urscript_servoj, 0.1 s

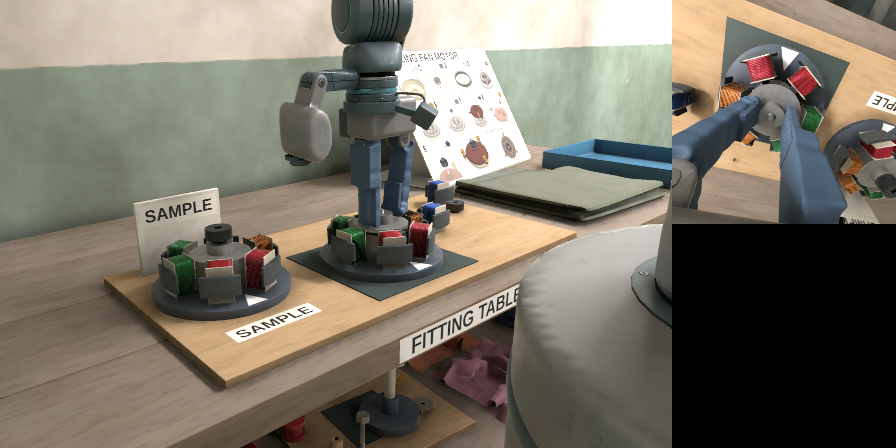R joints 15 38 113 -1 30 -17, 511 -132 76, -1 0 -100, -4 100 0, 30. Torso joints 250. Camera -17 343 292, 75 -59 -31, -62 -78 -1
servoj([0.2655, 0.6600, 1.9678, -0.0094, 0.5231, -0.3007])
rq_move(171)
set_torso([0.250])

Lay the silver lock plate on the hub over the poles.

servoj([0.2660, 0.6675, 1.9661, -0.0067, 0.5177, -0.3036])
rq_move(197)
